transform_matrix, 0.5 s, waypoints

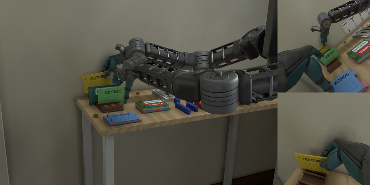R 722 -411 113, 52 9 -85, 36 -92 13, 1, tips 15 37 124, 24 53 125, 7 53 124, -10 40 63. L 631 -120 124, 21 -34 -92, -29 88 -39, 96, tips 15 11 123, 24 -105 125, 6 -106 125, -10 -40 66. Base. Camera 578 1203 541, -1 -95 -30, -100 1 2
right matrix: 0.773 0.363 0.520 0.722 0.375 -0.923 0.085 -0.411 0.511 0.129 -0.850 0.113; gripper: 0.001; thumb: 0.015 0.037 0.124; index: 0.024 0.053 0.125; middle: 0.007 0.053 0.124; ring: -0.010 0.040 0.063
left matrix: -0.935 -0.286 0.210 0.631 -0.344 0.876 -0.337 -0.120 -0.087 -0.388 -0.918 0.124; gripper: 0.096; thumb: 0.015 0.011 0.123; index: 0.024 -0.105 0.125; middle: 0.006 -0.106 0.125; ring: -0.010 -0.040 0.066
base: 0.000 0.000 0.000

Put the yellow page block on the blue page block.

right matrix: 0.790 0.369 0.490 0.706 0.299 -0.929 0.216 -0.371 0.535 -0.024 -0.844 0.181; gripper: 0.000; thumb: 0.016 0.046 0.121; index: 0.023 0.048 0.123; middle: 0.006 0.048 0.123; ring: -0.010 0.041 0.058
left matrix: -0.939 -0.143 0.314 0.639 -0.317 0.716 -0.622 -0.116 -0.136 -0.683 -0.717 0.189; index: 0.024 -0.105 0.124; ring: -0.010 -0.041 0.065
